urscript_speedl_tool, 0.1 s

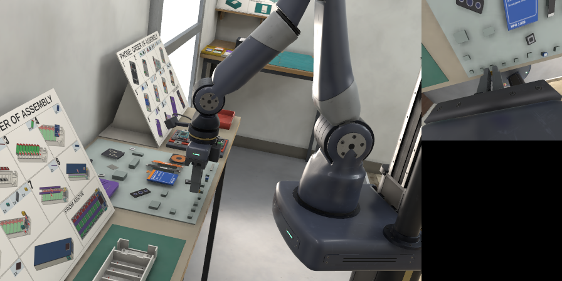R 36 533 986, 0 100 0, 18 0 98, 7. Base. Camera 584, 5 39 92, 99 -14 0

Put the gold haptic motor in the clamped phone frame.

speedl(in_tool([0.001, 0.221, -0.007, 0.00, 0.00, 0.00]), a=5)
rq_move(245)
set_base([0.000, 0.000, 0.00])
